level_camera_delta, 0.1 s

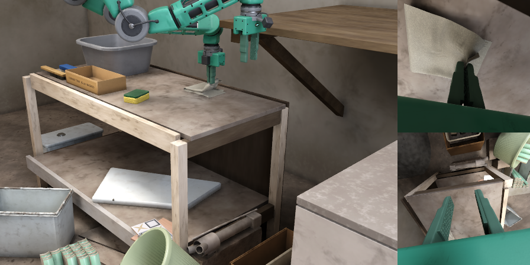R 158 309 1414, 0 100 0, -67 0 -74, 41. L 52 507 1849, 0 100 0, 74 0 -67, 4. Base. Camera 1181, 0 36 93, 100 0 0

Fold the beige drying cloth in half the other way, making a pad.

R500500500500500500500 L480475518500500500501 B500500500
